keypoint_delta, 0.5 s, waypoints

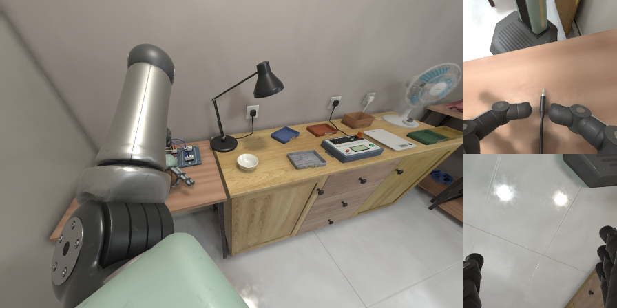R 481 557 -187, 0 100 0, -71 0 71, 126, tips 0 -75 145, 23 74 147, 0 74 147, -23 74 147. L -272 528 433, 12 77 -62, -99 14 -2, 16, tips 0 18 129, 23 -103 129, 0 -16 131, -23 -101 131. Base. Head 45 38. Camera 551, 0 62 79, 100 0 0

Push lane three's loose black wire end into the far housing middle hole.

R500500500 L501522491495503504504501503t500500500i500500500m500499500r500498498 B500500500
